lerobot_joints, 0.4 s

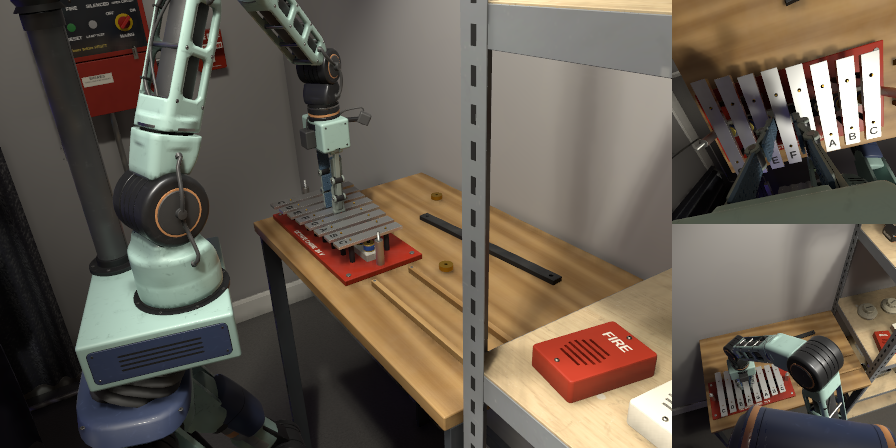R joints -28 19 15 116 -6 45 34, 346 276 80, 0 1 -100, 21 -98 -1, 31. Torso joints 336. Base. Camera 109 -840 577, 19 88 -44, 96 -25 -10
{"j1.pos": -28.2, "j2.pos": 18.9, "j3.pos": 14.7, "j4.pos": 116.3, "j5.pos": -6.2, "j6.pos": 45.3, "j7.pos": 34.3, "grip.pos": 22, "t1.pos": 336.3, "forward.pos": 0.0, "left.pos": 0.0, "turn_left.pos": 0.0}

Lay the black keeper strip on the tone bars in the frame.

{"j1.pos": -27.6, "j2.pos": 18.0, "j3.pos": 14.7, "j4.pos": 115.9, "j5.pos": -5.8, "j6.pos": 46.6, "j7.pos": 33.5, "grip.pos": 23, "t1.pos": 336.3, "forward.pos": 0.0, "left.pos": 0.0, "turn_left.pos": 0.0}
